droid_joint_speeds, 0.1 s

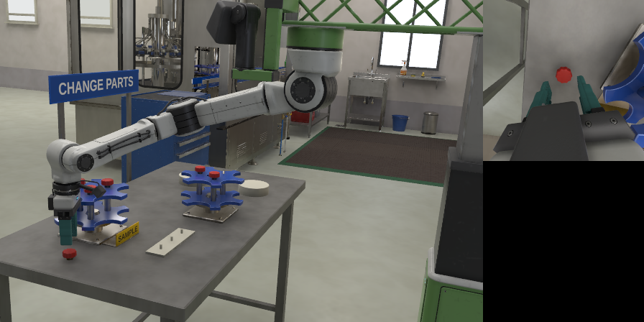R joints 7 73 -99 72 77 -76 41, 899 246 67, -1 0 -100, 45 -89 0, 50. Torso joints 538. Base. Camera 60 1253 604, 33 -91 -24, -94 -35 5

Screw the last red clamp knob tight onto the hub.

[-0.03, -0.04, -0.03, -0.09, 0.00, 0.06, -0.24, 0.47, 0.000, 0.000, 0.000, 0.00]
